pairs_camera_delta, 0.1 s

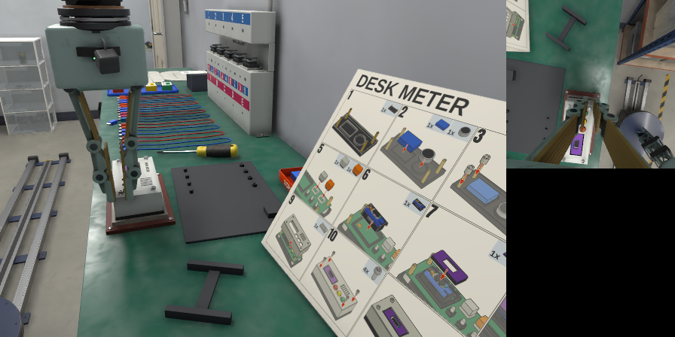R -216 26 604, -2 92 40, -95 11 -30, 15. Base. Camera 346, 1 -92 -40

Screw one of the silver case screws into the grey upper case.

position x=+2 y=+0 z=+1 rotation rx=+0.1 ry=-8.7 rz=-3.8 grip=-7
